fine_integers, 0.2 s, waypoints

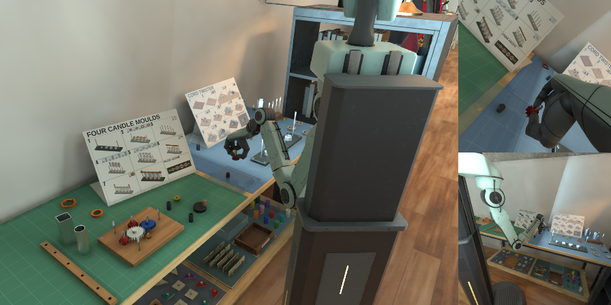R 535 248 75, 1 0 -100, 64 77 0, 4, tips 23 39 128, 24 70 130, 8 54 76, -13 51 68. Base. Camera -801 357 821, 88 -5 -47, -4 -100 3
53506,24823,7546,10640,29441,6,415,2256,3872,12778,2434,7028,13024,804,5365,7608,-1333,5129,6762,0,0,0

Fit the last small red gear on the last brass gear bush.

48654,27389,7514,8608,30222,64,0,2342,4496,12549,2553,6352,12717,803,5315,7682,-1328,5045,6809,-17,0,1
